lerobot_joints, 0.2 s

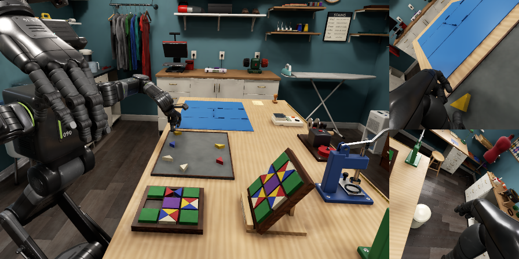R joints 127 44 -76 54 -99 97 -171, 555 -396 418, 0 0 -100, 100 0 0, 96, tips 15 -12 123, 21 106 124, 4 106 125, -13 107 122, -28 104 102. L joints 100 101 -105 137 53 -112 129, 239 499 35, -1 4 -100, 12 -99 -4, 24, tips 16 -20 107, 17 -74 107, 6 -44 74, -10 -40 66, -21 -39 59. Torso joints 267. Camera 854 -631 540, -38 85 -36, 91 41 2
{"right_j1.pos": 126.6, "right_j2.pos": 44.5, "right_j3.pos": -75.8, "right_j4.pos": 54.3, "right_j5.pos": -99.0, "right_j6.pos": 97.4, "right_j7.pos": -171.0, "right_grip.pos": 100, "right_thumb_x.pos": 14.9, "right_thumb_y.pos": -12.0, "right_thumb_z.pos": 123.1, "right_index_x.pos": 21.1, "right_index_y.pos": 105.6, "right_index_z.pos": 124.2, "right_middle_x.pos": 3.9, "right_middle_y.pos": 106.3, "right_middle_z.pos": 125.3, "right_ring_x.pos": -12.5, "right_ring_y.pos": 106.7, "right_ring_z.pos": 121.6, "right_little_x.pos": -28.2, "right_little_y.pos": 104.3, "right_little_z.pos": 102.2, "left_j1.pos": 100.0, "left_j2.pos": 101.1, "left_j3.pos": -105.0, "left_j4.pos": 137.3, "left_j5.pos": 53.0, "left_j6.pos": -111.9, "left_j7.pos": 128.9, "left_grip.pos": 25, "left_thumb_x.pos": 16.2, "left_thumb_y.pos": -19.7, "left_thumb_z.pos": 106.7, "left_index_x.pos": 16.6, "left_index_y.pos": -73.9, "left_index_z.pos": 107.3, "left_middle_x.pos": 6.3, "left_middle_y.pos": -43.6, "left_middle_z.pos": 73.8, "left_ring_x.pos": -9.7, "left_ring_y.pos": -40.0, "left_ring_z.pos": 65.7, "left_little_x.pos": -21.0, "left_little_y.pos": -39.2, "left_little_z.pos": 59.4, "t1.pos": 266.6}

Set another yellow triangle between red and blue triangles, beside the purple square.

{"right_j1.pos": 126.6, "right_j2.pos": 44.5, "right_j3.pos": -75.8, "right_j4.pos": 54.4, "right_j5.pos": -99.0, "right_j6.pos": 97.4, "right_j7.pos": -171.0, "right_grip.pos": 100, "right_thumb_x.pos": 14.9, "right_thumb_y.pos": -12.0, "right_thumb_z.pos": 123.1, "right_index_x.pos": 21.1, "right_index_y.pos": 105.6, "right_index_z.pos": 124.3, "right_middle_x.pos": 3.9, "right_middle_y.pos": 106.3, "right_middle_z.pos": 125.3, "right_ring_x.pos": -12.6, "right_ring_y.pos": 106.7, "right_ring_z.pos": 121.6, "right_little_x.pos": -28.2, "right_little_y.pos": 104.3, "right_little_z.pos": 102.2, "left_j1.pos": 99.9, "left_j2.pos": 100.6, "left_j3.pos": -105.2, "left_j4.pos": 137.3, "left_j5.pos": 53.1, "left_j6.pos": -111.9, "left_j7.pos": 129.4, "left_grip.pos": 25, "left_thumb_x.pos": 16.1, "left_thumb_y.pos": -19.5, "left_thumb_z.pos": 106.8, "left_index_x.pos": 16.6, "left_index_y.pos": -73.9, "left_index_z.pos": 107.3, "left_middle_x.pos": 6.3, "left_middle_y.pos": -43.7, "left_middle_z.pos": 73.9, "left_ring_x.pos": -9.7, "left_ring_y.pos": -39.9, "left_ring_z.pos": 65.7, "left_little_x.pos": -20.7, "left_little_y.pos": -39.2, "left_little_z.pos": 59.4, "t1.pos": 266.6}
